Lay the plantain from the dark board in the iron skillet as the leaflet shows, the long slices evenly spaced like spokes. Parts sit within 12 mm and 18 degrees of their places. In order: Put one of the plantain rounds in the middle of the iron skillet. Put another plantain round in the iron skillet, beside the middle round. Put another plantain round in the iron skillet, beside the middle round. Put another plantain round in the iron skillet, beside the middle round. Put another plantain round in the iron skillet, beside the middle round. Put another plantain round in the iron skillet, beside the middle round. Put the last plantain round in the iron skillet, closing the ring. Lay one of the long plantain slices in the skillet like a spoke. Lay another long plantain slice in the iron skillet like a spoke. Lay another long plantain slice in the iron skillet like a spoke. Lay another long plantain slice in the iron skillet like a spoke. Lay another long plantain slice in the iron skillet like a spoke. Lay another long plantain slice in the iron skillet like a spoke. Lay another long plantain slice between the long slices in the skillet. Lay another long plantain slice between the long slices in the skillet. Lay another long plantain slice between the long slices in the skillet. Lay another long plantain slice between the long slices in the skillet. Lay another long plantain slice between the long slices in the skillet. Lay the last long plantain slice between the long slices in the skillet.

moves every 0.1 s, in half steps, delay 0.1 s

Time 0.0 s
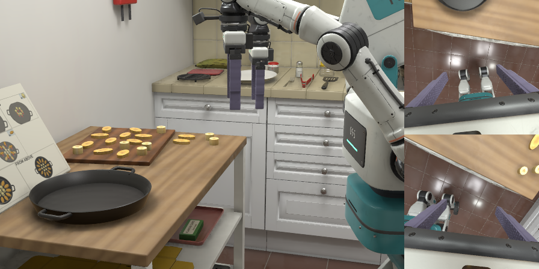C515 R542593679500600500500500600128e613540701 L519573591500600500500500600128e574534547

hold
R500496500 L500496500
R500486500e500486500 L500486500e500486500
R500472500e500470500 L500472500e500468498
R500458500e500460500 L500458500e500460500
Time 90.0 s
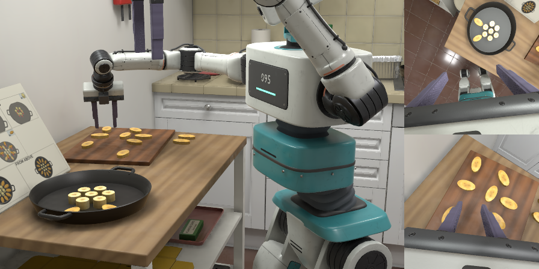C515 R416620726493587548599500515049e491564720 L470541572500600500463500593128e537502552

R482498607512512503500
R480498605512510503500
R481500603512508501500
R481504599510508501500
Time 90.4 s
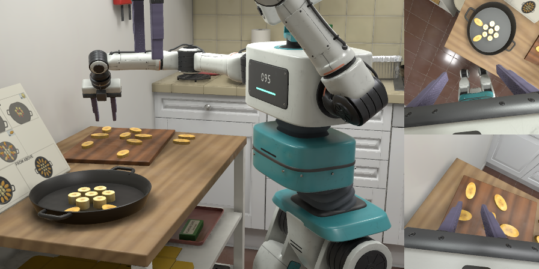C515 R412620753497582556600499506049e489564719 L470541572500600500463500593128e537501552

R485514579508506503500
R489520555506504503500
R493514528
R495506508
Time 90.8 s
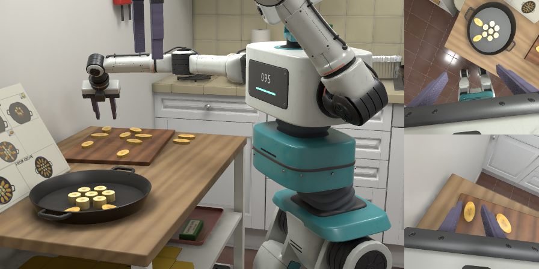C515 R410623766499580559600500502049e485566715 L470541572500600500463500593128e537501552

hold
hold
hold
hold
R500528496502500500500
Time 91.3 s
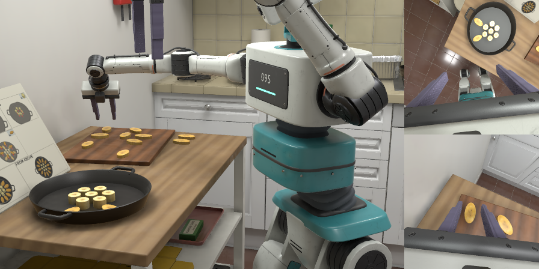C515 R410623766498580560600500503049e485566715 L470541572500600500463500593128e537501552

R501556494
R500550496
R500528498
R500512498
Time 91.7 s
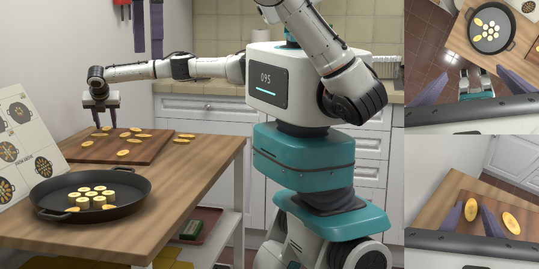C515 R410633765498580561600500503049e485569715 L470541572500600500463500593128e537501552

hold
hold
R500500500500500500481
hold
hold
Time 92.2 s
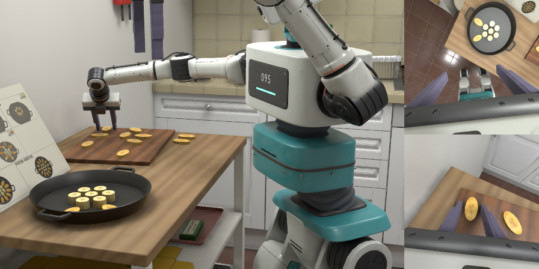C515 R410633765498580560600500503039e485569715 L470541572500600500463500593128e537501552

hold
hold
hold
R500472498500500500496
R499446492500498500500
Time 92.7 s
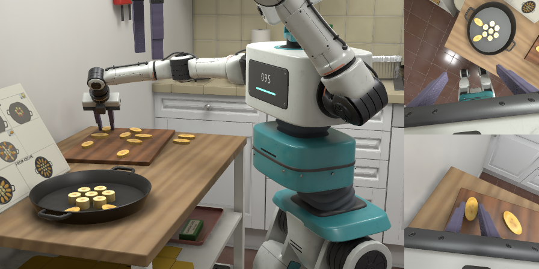C515 R410631765498580561600500503033e485569715 L470541572500600500463500593128e537501552

R498440462500490500500
R496448429500482500500
R496468407500474498500
R496488395500470498500e517490516 Le500502500
